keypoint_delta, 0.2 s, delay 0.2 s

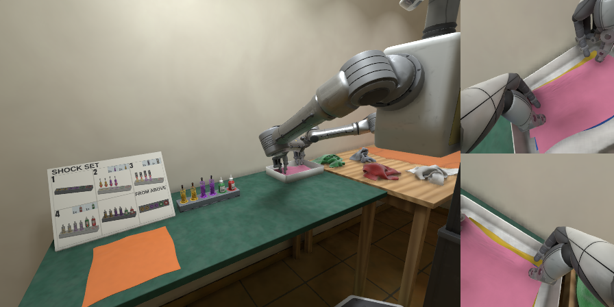R 441 437 1331, 0 98 -20, -44 18 88, 8, tips 16 33 135, 16 68 136, 7 47 80, -11 44 71. L 301 446 1210, 15 98 -10, 44 -16 -88, 7, tips 16 -34 134, 16 -68 136, 7 -47 81, -11 -44 71. Base. Camera 482, -1 25 97, 100 6 0

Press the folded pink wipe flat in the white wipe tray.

R504479492497501506501499499t500500500i500500500m500500499r500500500 L501479500498500504502499496t500500500i500501500m500500500r500500500 B500500500
